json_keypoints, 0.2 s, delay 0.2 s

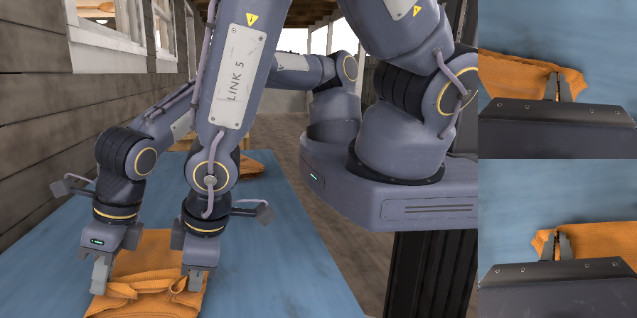R 573 241 39, 29 6 -96, 0 -100 -7, 8. L 420 244 39, 18 -19 -96, 0 98 -20, 4. Base. Camera 359 650 363, -3 -96 -28, -100 4 -2
{"right": {"points": [538.4, 233.8, 154.0, 573.0, 255.2, 40.3, 573.0, 227.7, 38.5]}, "left": {"points": [398.0, 267.3, 154.4, 419.7, 255.6, 36.4, 419.7, 232.6, 41.0]}, "base": [0.0, 0.0, 0.000]}

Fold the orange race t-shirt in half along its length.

{"right": {"points": [536.7, 241.2, 154.4, 572.0, 272.7, 41.5, 571.9, 225.3, 38.3]}, "left": {"points": [398.2, 274.5, 155.8, 419.7, 273.6, 35.5, 419.7, 228.8, 44.5]}, "base": [0.1, 0.0, 0.000]}
